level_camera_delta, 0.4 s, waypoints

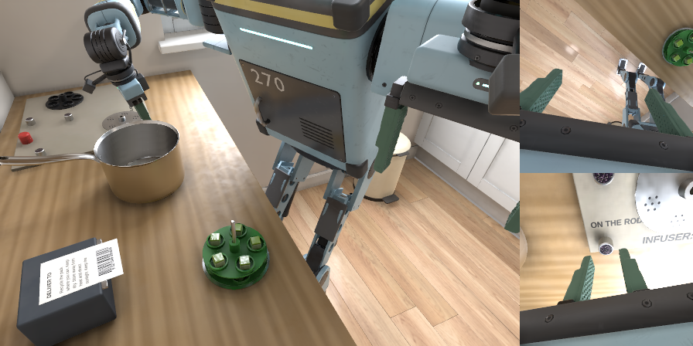R -320 449 783, 18 98 11, -54 0 84, 34. L 172 203 226, 0 100 0, -74 0 67, 110. Base. Camera 506, -1 64 77, 100 1 0

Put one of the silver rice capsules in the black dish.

R500525502500500501494 L500500500500500500500 B500500500
